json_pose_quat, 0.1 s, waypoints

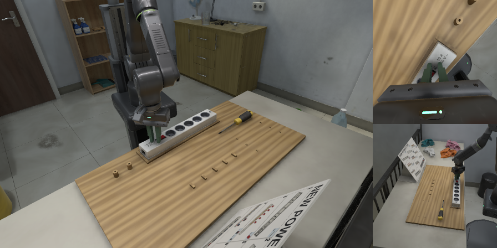R 435 -105 73, 0 0 -100, -67 -75 0, 14. Base. Camera 1012 -306 556, -71 41 -58, 52 86 -3
{"arm": {"position": [0.435, -0.105, 0.073], "rotation": [0.002, 0.934, -0.356, 0.000], "gripper": 0.014}, "base": [0.000, 0.000, 0.000]}

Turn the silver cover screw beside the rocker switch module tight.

{"arm": {"position": [0.434, -0.105, 0.073], "rotation": [0.002, 0.934, -0.358, 0.000], "gripper": 0.004}}
